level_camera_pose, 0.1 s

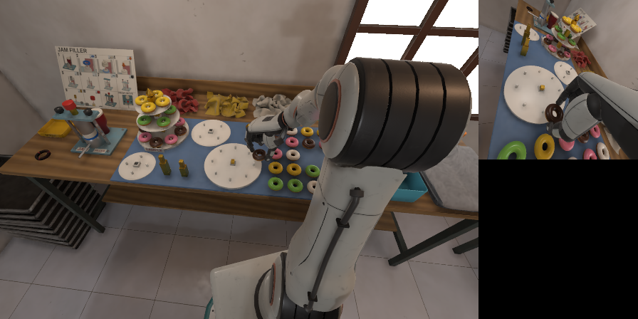R 80 628 569, 1 100 -1, -77 1 64, 32, tips 22 28 177, 21 101 178, 9 61 100, -14 58 89, -30 56 81. Base. Camera 726, 0 76 65, 100 0 0
R520657392501600499423501564032t500500500i500500500m500500500r500500500l500500500 B500500500

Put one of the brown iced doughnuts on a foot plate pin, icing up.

R516659391500600499422501563030t500501500i500498500m500500501r500499501l501500501
